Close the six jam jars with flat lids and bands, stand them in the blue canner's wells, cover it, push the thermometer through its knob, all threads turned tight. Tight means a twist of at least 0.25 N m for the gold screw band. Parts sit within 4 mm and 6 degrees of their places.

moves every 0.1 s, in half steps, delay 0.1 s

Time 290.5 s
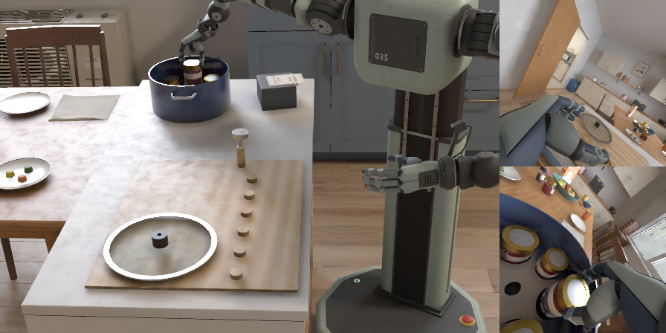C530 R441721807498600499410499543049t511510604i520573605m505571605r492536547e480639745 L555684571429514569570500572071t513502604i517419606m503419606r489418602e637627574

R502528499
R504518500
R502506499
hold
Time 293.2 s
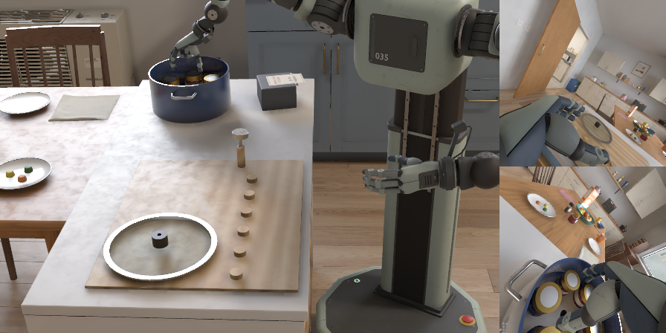C530 R440708763498600499403498523071t512498605i520580606m505581605r492534555e475614715 L555684570429514569570500572071t513502604i517419606m503419606r489418602e636627574

R501508361500480500500
R499510362498482501500
R498514361499482498500
R499514362499480498500
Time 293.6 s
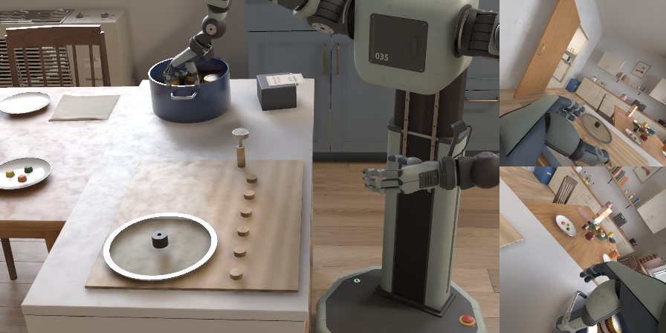C530 R439710733499600499400499509071t512498605i520580606m505581605r492534555e478609697 L555684570429514569570500572071t513502604i517419606m503419606r489418602e636627574

R501514361500480500500
R501514361500480500500
R499514362500480500500
R498512361500480500500
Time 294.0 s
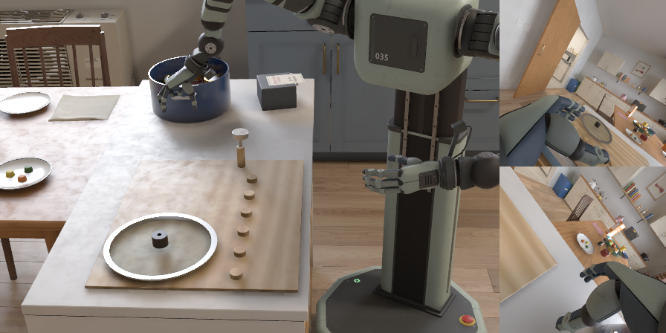C530 R439713704499600499400499495071t512498605i520580606m505581605r492534555e484608678 L555684570429514569570500572071t513502604i517419606m503419606r489418602e637627574

R498512361500480500500
R499514362499482498500
R500514360499482498500e552520421
R500514360498480501500e552524429
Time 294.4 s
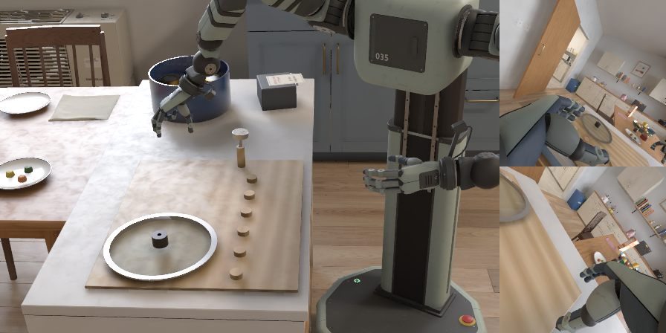C530 R438717675500600499402500481071t512498605i520580606m505581605r492534555e494611661 L555684570429514569570500572071t513502604i517419606m503419606r489418602e637627574

R501514361500480500500e546526439
R499514362500480500500e541526450
R499512365500480500500e534530457
R499514362500480500500
